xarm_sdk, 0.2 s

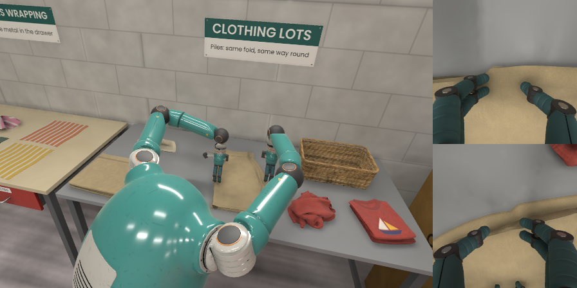R 620 29 72, 0 -1 -100, -80 -59 1, 47, tips 0 -33 145, 12 31 147, -12 31 146. L 479 225 20, 0 0 -100, 80 60 0, 50, tips 0 34 145, 12 -33 147, -12 -33 147. Base. Camera -234 -496 828, 59 62 -52, 74 -67 4
right.set_servo_cartesian([620.1, 28.8, 72.0, 179.6, -0.1, -53.5])
right.set_gripper_position(319)
right.move_thumb(0.0, -33.1, 145.0)
right.move_index(11.5, 31.4, 146.5)
right.move_middle(-11.5, 31.3, 146.4)
left.set_servo_cartesian([478.7, 225.0, 20.3, -179.9, -0.1, 126.7])
left.set_gripper_position(338)
left.move_thumb(0.0, 34.2, 145.5)
left.move_index(11.5, -33.0, 146.5)
left.move_middle(-11.5, -33.1, 146.9)
base.move(0.0, 0.0, 0.0)

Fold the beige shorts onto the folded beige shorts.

right.set_servo_cartesian([619.3, 29.9, 71.7, 179.6, -0.1, -53.4])
right.set_gripper_position(334)
right.move_thumb(0.0, -34.4, 145.2)
right.move_index(11.5, 32.8, 146.7)
right.move_middle(-11.5, 32.8, 146.6)
left.set_servo_cartesian([478.7, 225.7, 18.3, -179.9, -0.2, 126.6])
left.set_gripper_position(344)
left.move_thumb(0.0, 34.5, 145.8)
left.move_index(11.5, -32.3, 146.5)
left.move_middle(-11.5, -33.4, 147.4)
